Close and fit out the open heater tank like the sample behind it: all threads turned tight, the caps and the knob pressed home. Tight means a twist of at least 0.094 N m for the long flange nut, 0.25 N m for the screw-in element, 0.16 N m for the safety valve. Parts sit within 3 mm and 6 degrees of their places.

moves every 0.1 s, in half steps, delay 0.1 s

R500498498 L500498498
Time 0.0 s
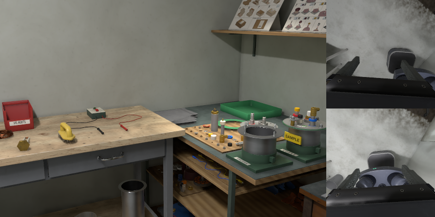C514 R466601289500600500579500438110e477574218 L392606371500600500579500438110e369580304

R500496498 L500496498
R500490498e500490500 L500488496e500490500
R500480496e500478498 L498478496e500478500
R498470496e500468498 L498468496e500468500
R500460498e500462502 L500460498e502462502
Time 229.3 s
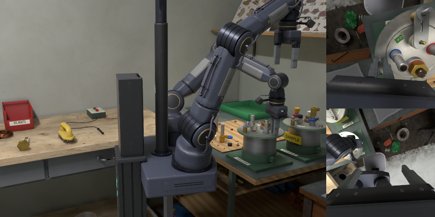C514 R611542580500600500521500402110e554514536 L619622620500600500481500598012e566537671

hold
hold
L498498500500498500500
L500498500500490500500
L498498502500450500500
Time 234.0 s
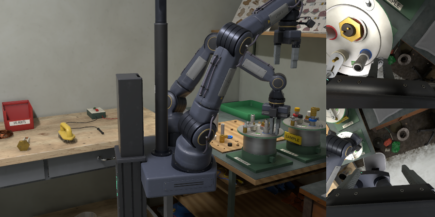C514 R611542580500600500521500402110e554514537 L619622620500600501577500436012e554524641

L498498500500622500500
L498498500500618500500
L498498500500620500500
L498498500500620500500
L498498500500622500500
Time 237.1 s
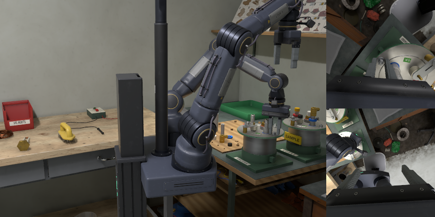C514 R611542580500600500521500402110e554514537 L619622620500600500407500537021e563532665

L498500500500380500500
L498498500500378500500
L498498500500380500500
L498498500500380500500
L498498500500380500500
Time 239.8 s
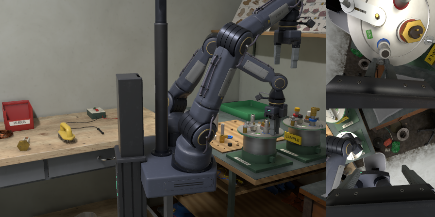C514 R611542580500600500521500402110e554515537 L619622620500600500575500566021e551525627

hold
hold
hold
L496498502500526500500
L496498502500572500500
L496498502500608500500
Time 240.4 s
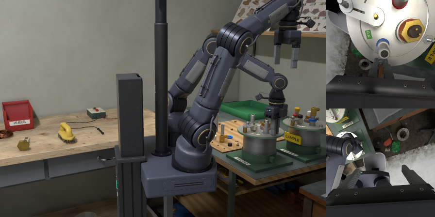C514 R611542580500600500521500402110e554515537 L619622620500600500579500561012e551525628

L496498502500620500500
L498498502500618500500
L498498502500620500500
L498498502500622500500
L498498502500620500500
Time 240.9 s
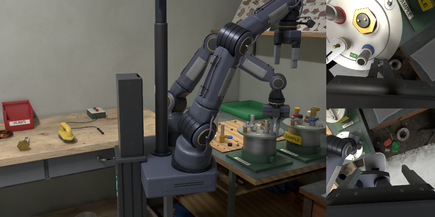C514 R611542580500600500521500402110e554514536 L619622620501600500593500463012e554524639

L498498500500622500500
L498498500500622500500
L498498500500618500500
L498498500500620500500
L498498500500618500500
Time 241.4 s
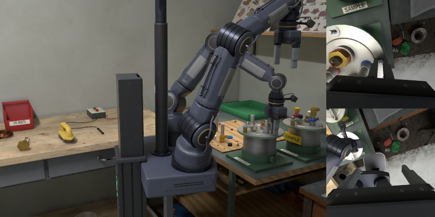C514 R611542580500600500521500402110e554515537 L619622620500600500510500400012e557525649

L498498500500618500500
L498498500500622500500
L498498498500620500500
L498498498500618500500
L498498498500620500500
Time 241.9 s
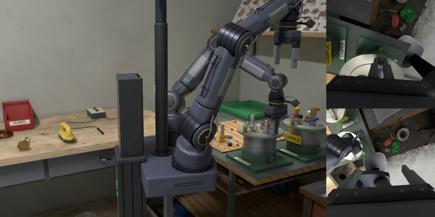C514 R611542580500600500521500402110e554515537 L619622620500600500417500445012e560528658

L498498498500620500500
L498498498500620500500
L496498498500620502500
L496498498500620502500
L496498498500618500500
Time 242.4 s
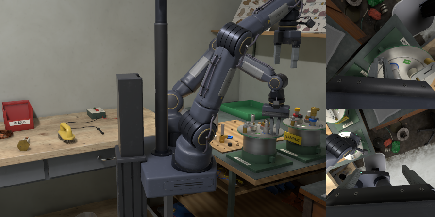C514 R611542580500600500521500402110e554514537 L619622620500600500413500549012e563533666

L496498498498620500500
L496498498500594502500
L496498500500548502500
hold
hold
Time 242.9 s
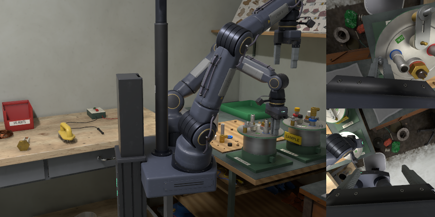C514 R611542580500600500521500402110e554514536 L620622620500600501480499598012e566537671

L496498500500500500510
L496498500500500500509
hold
hold
L496500500500498500500
L498500502
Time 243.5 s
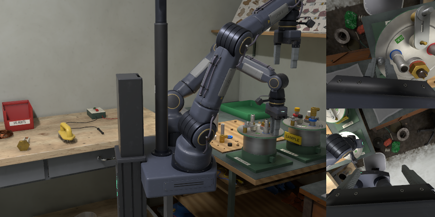C514 R611541580500600500521500402110e554514536 L619622620500600500481500598021e566537671

L498500502500492500500
L498498502500452500500
L498498500500408500500
L498498498500386500500
L498498500500380500500
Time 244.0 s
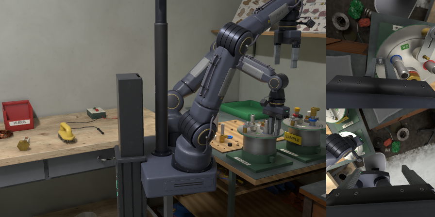C514 R611542580500600500521500402110e554514537 L619622620500600500449499586021e565535669

L498498500500380500500
L498498500500380498500
L498498500500382498500
L498498500500378500500
L498500500500378500500
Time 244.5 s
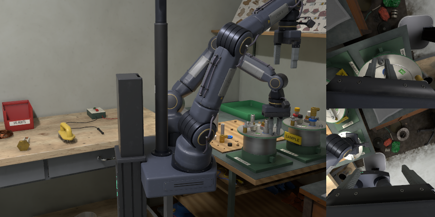C514 R611542580500600500521500402110e554514537 L619622620500600500401500484021e561530661

L498500500500382500500
L498498502500382500500
L498498502500380500500
L498498500500378500500
L496498500500380500500
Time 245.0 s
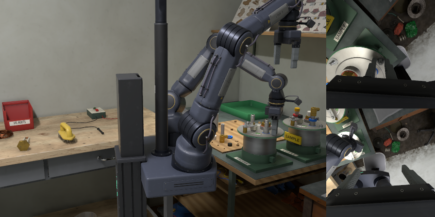C514 R611542580500600500521500402110e554515537 L619622620500600500469500405021e558527653

L498498500500380500500
L498500502500380500500
L498500502500380498500
L498498500500382498500
L498498500500380500500
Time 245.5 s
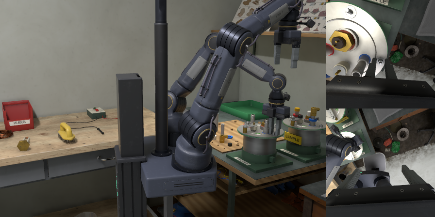C514 R611542580500600500521500402110e554515537 L619622620501600500570500428021e555525644

L498500500500380500500
L496500502500380500500
L496498502500382500500
L498498502500380500500
L498498500500388500500
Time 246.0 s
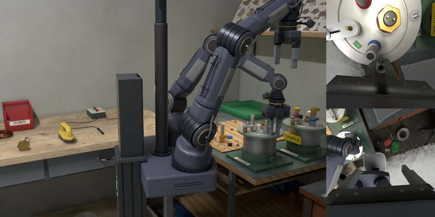C514 R611542580500600500521500402110e554515537 L619622620500600500596500528021e552524633

L498498500500428500500
L498498502500472498500
hold
hold
L498498500500502500479
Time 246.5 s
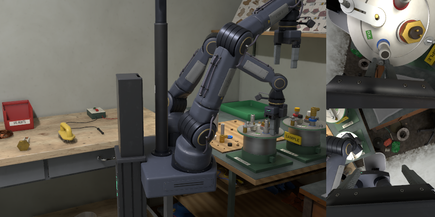C514 R611542580500600500521500402110e554515537 L619622620500600500575500566021e551525627

hold
L498500500500500500500
hold
L496500500500508500500
L496500502500550500500
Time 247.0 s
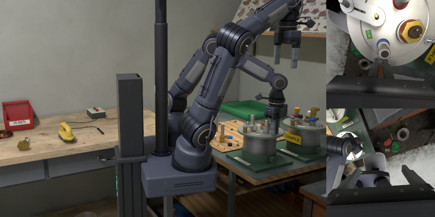C514 R611542580500600500521500402110e554514537 L619622620500600500575500566012e551525627

L496500502500594500500
L496500502500618500500
L498500502500624500500
L498500502500622502500
L498500500500622502500
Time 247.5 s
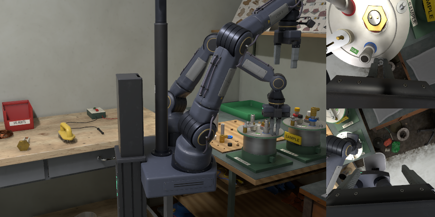C514 R611542580500600500521500402110e554514537 L619622620501600500598499482012e553524636

L498500500500622500500
L498500500500622500500
L498500500500622500500
L498500500498620500500
L498500500498622500500
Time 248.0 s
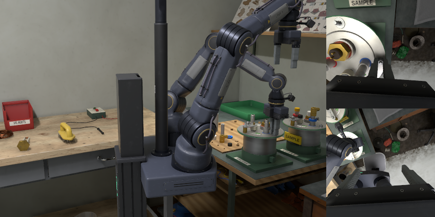C514 R611542580500600500521500402110e554515537 L619622620500600500538500407012e556525646

L498500500500622500500
L498500500500622500500
L498500500500624500500
L498500498500622500500
L498500498500620500500
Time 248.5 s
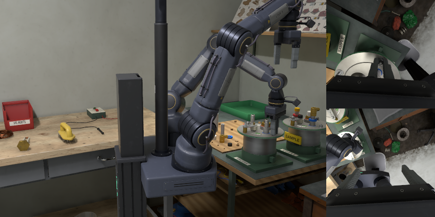C514 R611542580500600500521500402110e554515537 L619622620500600500426500433012e559527656

L498500498500622500500
L498500498500624500500
L498500498500622500500
L496500498500616500500
L496500498500592502500
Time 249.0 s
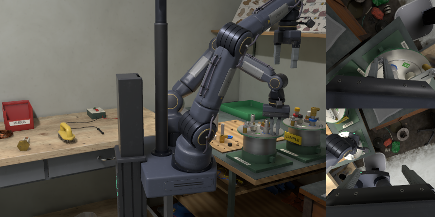C514 R611542580500600500521500402110e554515537 L619622620500600500407500536012e563532664

L496500498500566502500
L496500498500552500500
L496500498500548500500
L496500498498548500500
L496500500498546502500
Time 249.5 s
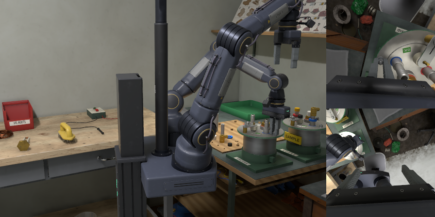C514 R611542580500600500521500402110e554514536 L619622620500600501441500581012e564534668

L496500500500530502500
hold
hold
L496500500500502500513
hold
hold
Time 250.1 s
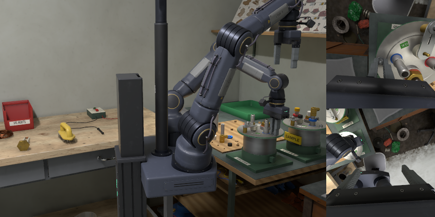C514 R611542580500600500521500402110e554514536 L619622620500600500456500590013e565536669

hold
hold
L500498500
hold
hold
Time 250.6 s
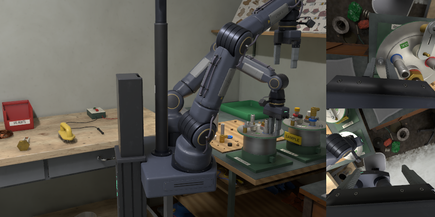C514 R611542580500600500521500402110e554514537 L619623620499600500456500590026e565536669

hold
L498478502
L498454502
L495422510500496498500
L492400523500490500500
L485398553500480500500
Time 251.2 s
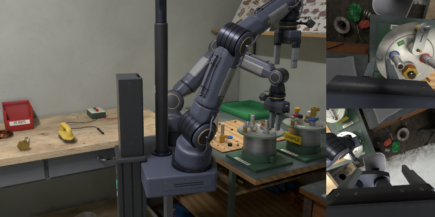C514 R611542580500600500521500402110e554514537 L619614621500600500455500589026e562533670

L479412581500470500500
L471432602500462500500
L466450614500458500500
L464468617500456500500
L462478621500454500500
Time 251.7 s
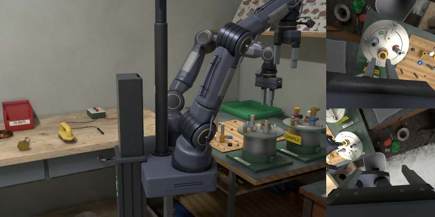C514 R611542580500600500521500402110e554515537 L614593642500600500432500574026e545523679

L458490619500452502500
L456496621500452502500
L454504619502452500500
L450510620502452500500
L450514616500454500500
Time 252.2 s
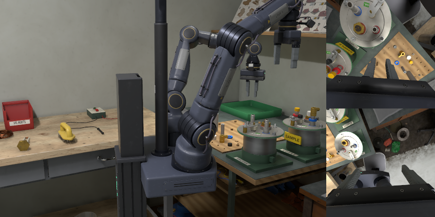C514 R611542580500600500521500402110e554515537 L603591674500600500408500538026e526519685

L448518614500454500500
L444524614500452500500
L443526610502454500500
L443530608502454500500
L441534605500454500500
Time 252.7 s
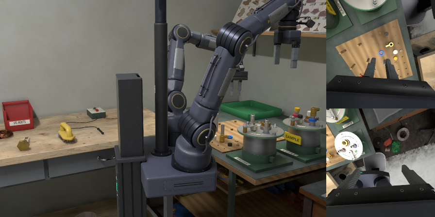C514 R611542580500600500521500402110e554515537 L589596704500600500400500496026e515517687

L437540603500456500500
L437544599502458500500
L438548597502458502500
L436554597500456500500
L436560593500458500500
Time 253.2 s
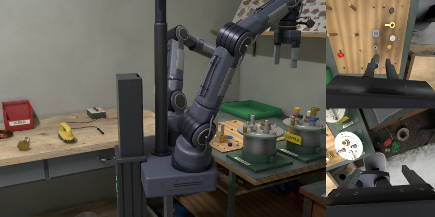C514 R611541580500600500521500402110e554515537 L573608732500600500410500457026e514519690

L436566589502460500500
L441572581502462500500
L442580573500464500500
L446594566500468500500
L455602554502474500500
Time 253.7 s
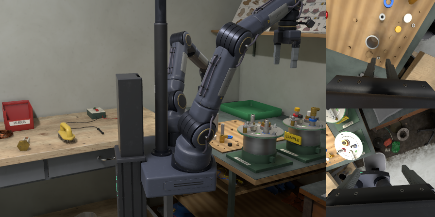C514 R611541580500600500521500402110e554515537 L558626755500600499431499427026e519526701

L471602534502484500500
L483594517502492500500
L494570505
L498546500
L500520498
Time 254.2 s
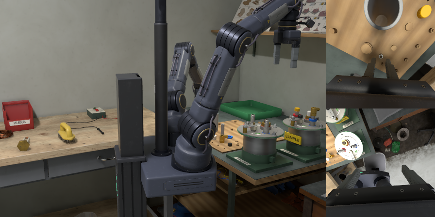C514 R611541580500600500521500402110e554515537 L551651763500600499442499419026e524539713

L498504496
hold
L498498498
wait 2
L498496496
hold
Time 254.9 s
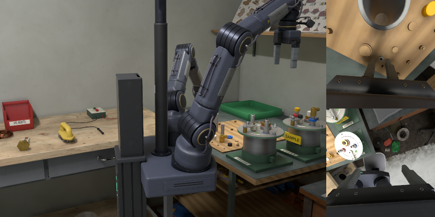C514 R611541580500600500521500402110e554515537 L551655763500600500442500419026e524541714

hold
L500498498
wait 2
L498512498
L498524498
L498526498
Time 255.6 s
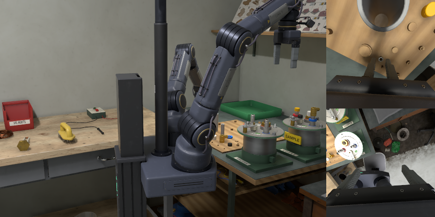C514 R611541580500600500521500402110e554515537 L551655763500600500442500419026e524541714

L498518498
L498508498
hold
hold
L500498498500500498475
hold
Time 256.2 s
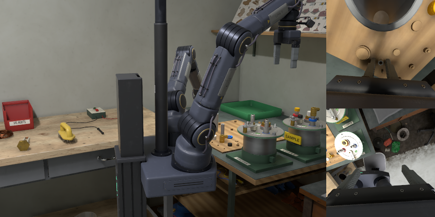C514 R611541580500600500521500402110e554515537 L551660763500600500442500419026e525543716

L498498498
hold
hold
hold
hold
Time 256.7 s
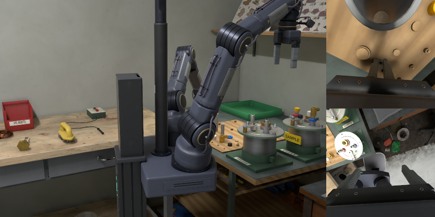C514 R611541580500600500521500402110e554515537 L551660763501600500442500419012e525543716

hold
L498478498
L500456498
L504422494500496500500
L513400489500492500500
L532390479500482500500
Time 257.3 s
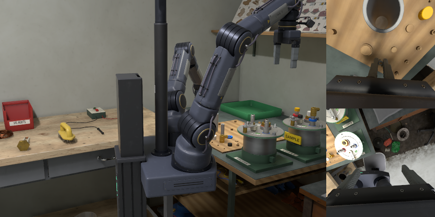C514 R611541580500600500521500402110e554515537 L552648763501600500443500418012e523539713

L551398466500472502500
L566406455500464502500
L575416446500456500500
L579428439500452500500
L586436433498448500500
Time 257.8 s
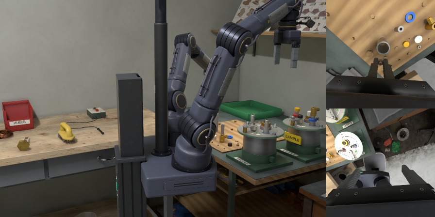C514 R611542580500600500521500402110e554515537 L567624752500600501471501404013e524527700

L586444427498444500500
L585450423500442500500
L583454417500440500500
L580460412500438498500
L578466408500438498500
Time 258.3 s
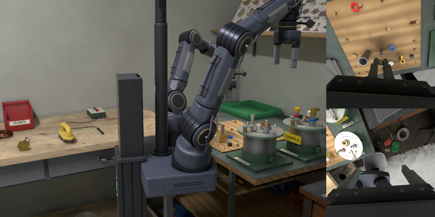C514 R611542580500600500521500402110e554515537 L590610733500600500521500402012e529523692

L574470404500438500500
L571474400498436500500
L567478395498436500500
L563482393500436498500
L557488392500436498500
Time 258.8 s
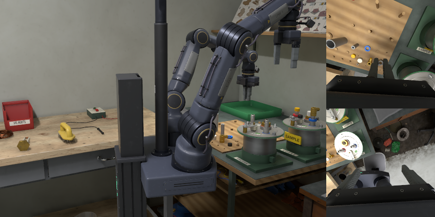C514 R611542580500600500521500402110e554515537 L609604707500600500571500429012e538522683

L554492386500434500500
L548496384500436500500
L542502385500438500500
L538508381498438498500
L532518384498440498500
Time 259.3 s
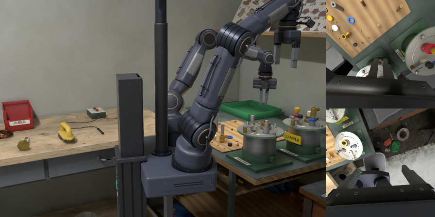C514 R611542580500600500521500402110e554514537 L623603677499600500598501479012e547522670

L528528386500442500500
L521542399500450500500
L515550423500462498500e529518462
L506548452498476498500
L502536478
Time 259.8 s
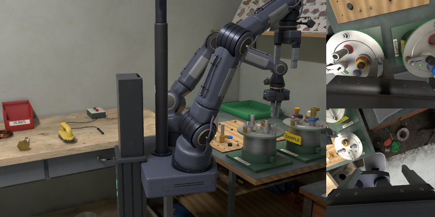C514 R611542580500600500521500402110e554515537 L629613651500600500597500523012e555525656

L498520496500496500500
hold
L498498500500500500500
hold
hold
